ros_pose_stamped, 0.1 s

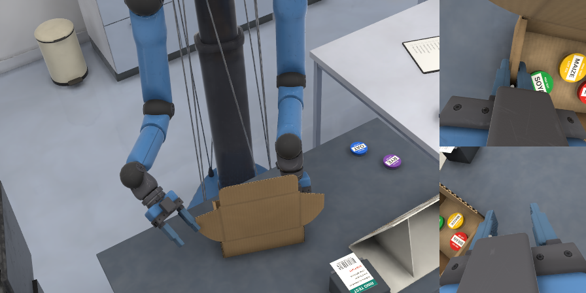R 623 -207 167, 63 54 -56, 65 -76 1, 55. L 529 122 56, 37 1 -93, 2 -100 0, 13. Base. Camera 1591 -120 1412, -72 3 -69, 14 98 -11
right_pose: {position: {x: 0.6231, y: -0.2068, z: 0.1674}, orientation: {x: -0.826, y: -0.311, z: -0.442, w: 0.158}}
right_gripper: {position: 0.0546}
left_pose: {position: {x: 0.5286, y: 0.1221, z: 0.0564}, orientation: {x: -0.983, y: -0.008, z: -0.186, w: 0.003}}
left_gripper: {position: 0.0131}
base: {forward: 0.0000, left: 0.0000, turn_left: 0.000}

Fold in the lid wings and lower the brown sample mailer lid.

right_pose: {position: {x: 0.6001, y: -0.2000, z: 0.1659}, orientation: {x: -0.822, y: -0.312, z: -0.450, w: 0.155}}
right_gripper: {position: 0.0549}
left_pose: {position: {x: 0.5284, y: 0.1216, z: 0.0561}, orientation: {x: -0.982, y: -0.006, z: -0.188, w: 0.002}}
left_gripper: {position: 0.0014}
